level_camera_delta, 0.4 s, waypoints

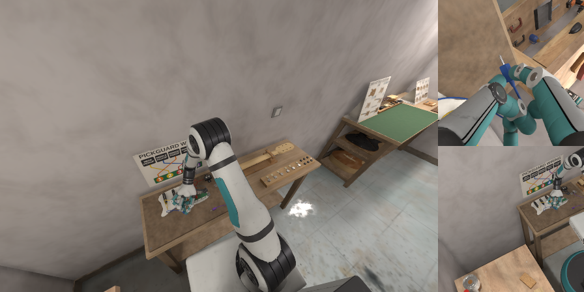R -182 783 353, -11 75 -65, -74 -50 -45, 38, tips 0 28 100, 9 -3 148, 16 21 108, -16 22 108, -13 -4 150. Base. Camera 1741, 0 67 75, 100 0 0

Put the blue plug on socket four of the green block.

R537500533495521551499t500500500i487501493m500500500r500500500l511501495 B500500500
